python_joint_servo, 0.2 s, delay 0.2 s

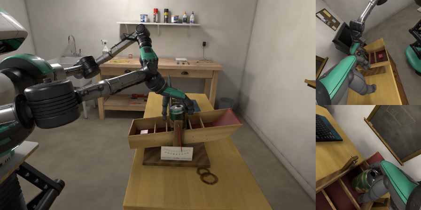R joints 105 -17 -94 45 -114 60 -132, 608 223 170, 16 0 -99, 91 38 15, 90, tips 15 -6 124, 21 99 125, 4 99 126, -12 99 122, -27 96 107. L joints 84 69 -42 76 111 -106 -54, 465 409 276, 0 0 -100, -34 94 0, 55, tips 15 -12 125, 24 -82 125, 7 -82 126, -10 -41 66, -21 -39 60. Torso joints 259. Camera 549 -508 503, -2 93 -38, 100 3 2
right.servo_j([1.832, -0.300, -1.649, 0.790, -1.990, 1.041, -2.302])
right.gripper.move(0.090)
right.move_thumb(0.015, -0.006, 0.124)
right.move_index(0.021, 0.099, 0.125)
right.move_middle(0.004, 0.099, 0.126)
right.move_ring(-0.012, 0.099, 0.122)
right.move_little(-0.027, 0.096, 0.107)
left.servo_j([1.471, 1.201, -0.736, 1.326, 1.930, -1.848, -0.940])
left.gripper.move(0.055)
left.move_thumb(0.015, -0.012, 0.125)
left.move_index(0.024, -0.082, 0.125)
left.move_middle(0.007, -0.082, 0.126)
left.move_ring(-0.010, -0.041, 0.066)
left.move_little(-0.021, -0.039, 0.060)
torso.move(0.259)

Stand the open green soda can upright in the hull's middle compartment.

right.servo_j([1.929, -0.284, -1.585, 0.809, -1.930, 1.123, -2.341])
right.move_ring(-0.012, 0.100, 0.122)
right.move_little(-0.028, 0.099, 0.106)
